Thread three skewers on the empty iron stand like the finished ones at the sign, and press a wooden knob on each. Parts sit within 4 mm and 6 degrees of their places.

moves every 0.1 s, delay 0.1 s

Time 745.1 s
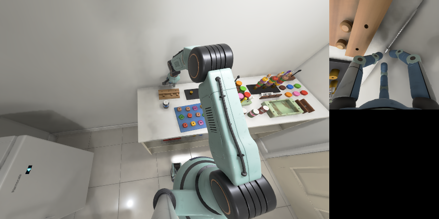C560 R517666410502595532487469594022t500488647i520511647m480512646e534553324

R499509505
R499512506
R499512506500501501500
R500513505
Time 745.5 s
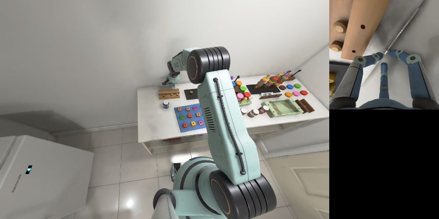C560 R517670411503595531487469594022t500489647i520511647m480512646e533556325

R500513503
R500509502
R500504501
hold
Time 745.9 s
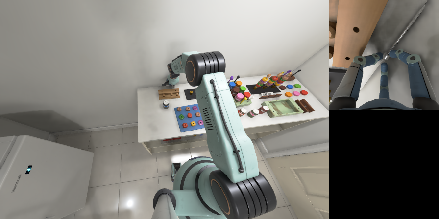C560 R517675413502595531488469594022t500489647i520511647m480512646e533561327

R500501500
hold
Ri500501500
Ri501501500
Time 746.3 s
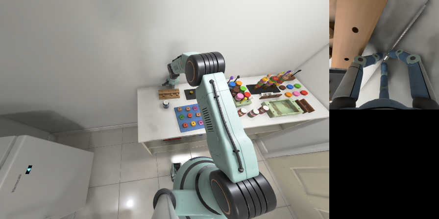C560 R517675413502595531488469594022t500489647i519511647m480512646e533561327

Ri501502500
Ri502501500
R500500500
hold
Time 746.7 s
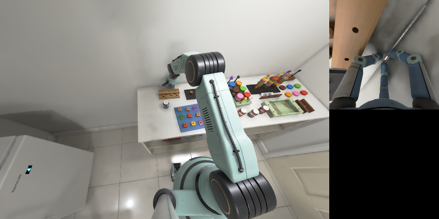C560 R517675413502595531488469594022t500489647i520512646m480512646e533561327

Ri500499500
hold
Ri499499500
hold
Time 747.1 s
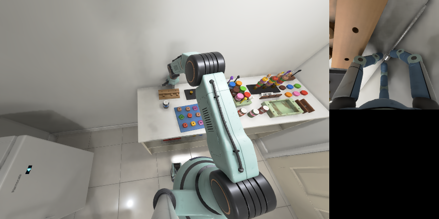C560 R517675413502595531488469594023t500489647i521512646m480512646e533561327

hold
R500500500500500501500
R500500499500500502500
hold
hold
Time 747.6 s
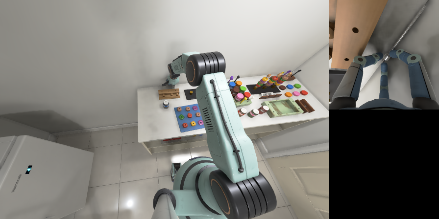C560 R517675413501595531488469594022t500489647i520511647m480512646e533561327

hold
Ri496498501m504498501
Ri491495496m509495496
Ri491495496m509495496
Ri491495496m509495496
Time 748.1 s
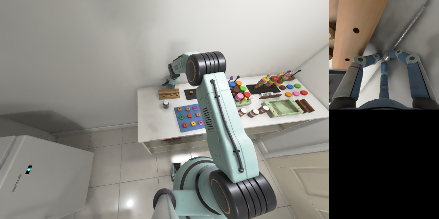C560 R517675413500595531488469594018t500489647i517510647m483510646e534561327

Ri491495495m509495495
Ri491495495m508495495
Rm509496495
hold
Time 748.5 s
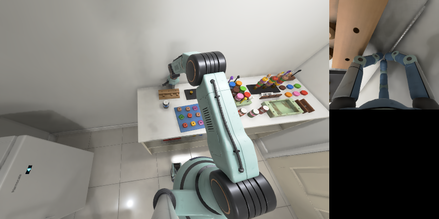C560 R517675413500595531488469594003t500489647i508504641m492504641e534561327

hold
hold
hold
R500498500
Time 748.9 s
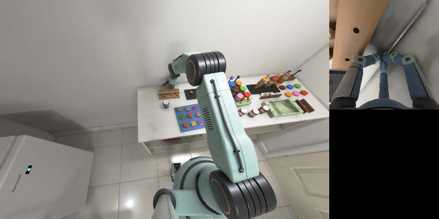C560 R517675413500595531488469594000t500489647i506502640m494502640e534561327

R500496500
R500494500
R500495500
hold
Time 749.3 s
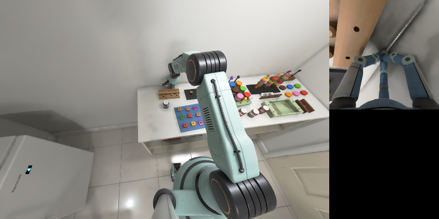C560 R517673413500595532488469594000t500489647i506502640m494502640e534560327

hold
hold
Ri507506504m494505504
Ri508506505m492506505
Ri508506505m492506505
